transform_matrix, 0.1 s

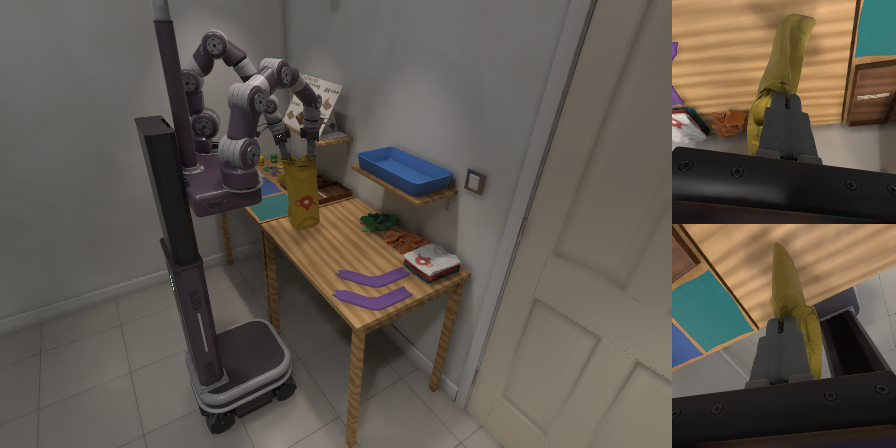R 446 52 403, -2 6 -100, -31 -95 -5, 3. L 344 87 402, 23 -4 -97, 32 95 3, 2. Base. Camera -292 -1295 951, 47 72 -50, 84 -54 2
right matrix: 0.950 -0.310 -0.020 0.446 -0.309 -0.949 0.059 0.052 -0.037 -0.050 -0.998 0.403; gripper: 0.003
left matrix: -0.918 0.324 0.228 0.344 0.323 0.945 -0.044 0.087 -0.230 0.033 -0.973 0.402; gripper: 0.002
base: 0.000 0.000 0.000

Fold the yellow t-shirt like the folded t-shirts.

right matrix: 0.974 -0.226 -0.024 0.448 -0.225 -0.973 0.045 0.062 -0.033 -0.038 -0.999 0.402; gripper: 0.000
left matrix: -0.945 0.232 0.232 0.342 0.230 0.973 -0.034 0.087 -0.234 0.021 -0.972 0.401; gripper: 0.004
